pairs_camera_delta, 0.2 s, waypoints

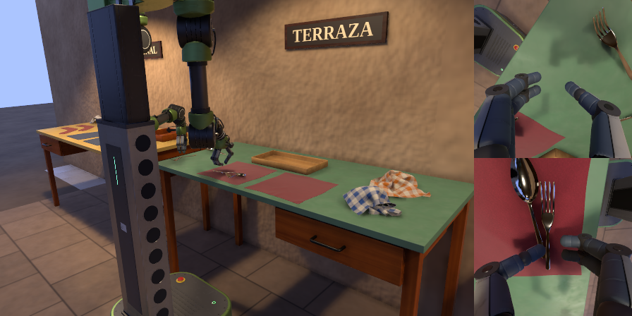R -71 35 1781, 4 96 26, -70 21 -68, 20, tips 0 -19 129, 12 18 130, -12 19 130. L -305 -49 1990, 4 96 26, 15 -26 95, 37, tips 0 28 145, 12 -26 147, -12 -26 147. Base. Camera 1355, -4 -96 -26

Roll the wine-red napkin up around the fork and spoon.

R: position x=+0 y=+0 z=+1 rotation rx=-0.1 ry=-0.5 rz=-0.1 grip=+37 thumb thumb_x=+0 thumb_y=-25 thumb_z=+15 index index_x=+0 index_y=+24 index_z=+14 middle middle_x=+0 middle_y=+24 middle_z=+14 | L: position x=+0 y=+0 z=+0 rotation rx=+0.0 ry=+0.5 rz=+0.2 grip=-1 thumb thumb_x=+0 thumb_y=+0 thumb_z=+0 index index_x=+0 index_y=+0 index_z=+0 middle middle_x=+0 middle_y=+0 middle_z=+0 | base forward=+0 left=-1 turn_left=+0.0
